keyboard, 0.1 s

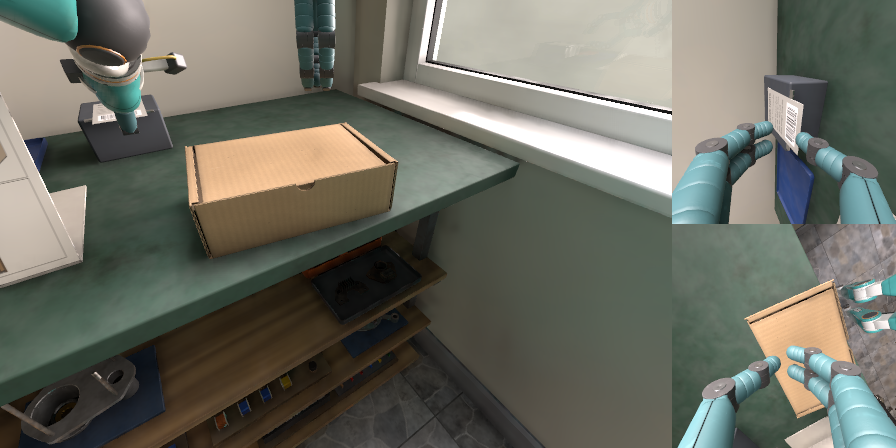R -24 82 410, 0 100 -9, 6 -9 -99, 6, tips 0 -12 145, 12 11 147, -12 11 147. L -328 127 463, -56 48 68, 25 88 -41, 24, tips 0 21 145, 12 -20 147, -12 -20 147. Base. Head -27 38. Camera 1034, 0 62 79, 100 0 0

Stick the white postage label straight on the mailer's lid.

L> a5 f5 w6 x10 thumb 0 -1 0 index 0 2 0 middle 0 2 0
